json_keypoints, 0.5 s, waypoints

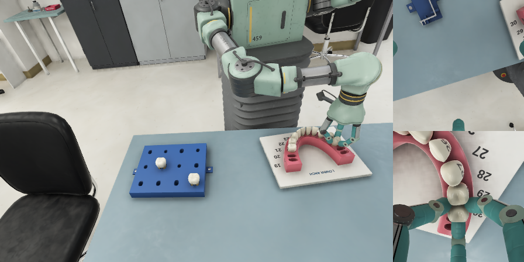R 488 105 72, 0 1 -100, 14 99 1, 18, tips 0 -18 146, 15 8 146, -15 8 145. L 574 324 291, 0 0 -100, 0 -100 0, 142, tips 0 82 147, 71 -41 147, -71 -41 147. Base. Camera 987 -312 628, -76 -1 -65, 9 99 -13
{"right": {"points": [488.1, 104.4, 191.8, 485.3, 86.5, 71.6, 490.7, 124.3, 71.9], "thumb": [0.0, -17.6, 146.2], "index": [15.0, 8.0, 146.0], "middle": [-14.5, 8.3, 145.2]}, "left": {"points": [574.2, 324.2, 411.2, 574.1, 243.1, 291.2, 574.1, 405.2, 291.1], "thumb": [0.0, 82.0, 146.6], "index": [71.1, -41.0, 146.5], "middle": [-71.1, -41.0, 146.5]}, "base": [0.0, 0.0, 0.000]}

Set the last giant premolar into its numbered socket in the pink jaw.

{"right": {"points": [488.9, 104.3, 190.6, 485.3, 83.3, 70.5, 491.4, 126.7, 70.8], "thumb": [0.0, -21.4, 146.6], "index": [17.7, 9.5, 146.4], "middle": [-17.2, 9.7, 145.6]}, "left": {"points": [576.3, 324.8, 409.8, 576.1, 243.7, 289.8, 576.1, 405.8, 289.8]}, "base": [0.1, 0.1, 0.000]}
